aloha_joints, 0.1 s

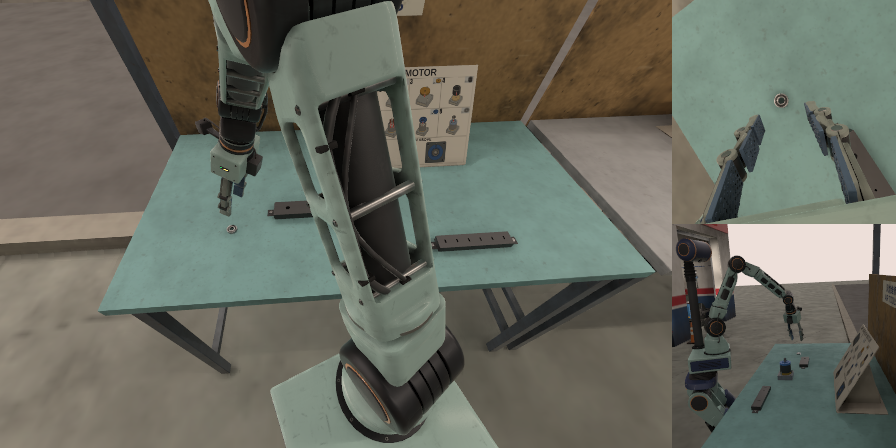R joints -13 20 -8 111 28 38 115, 530 125 128, 22 27 -94, 77 -64 0, 56. Torso joints 344. Camera -12 102 624, 57 -27 -78, -43 -90 0
[-0.233, 0.351, -0.140, 1.940, 0.493, 0.655, 2.008, 0.40, 0.344]

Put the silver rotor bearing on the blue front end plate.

[-0.213, 0.398, -0.077, 1.984, 0.625, 0.504, 1.956, 0.40, 0.344]
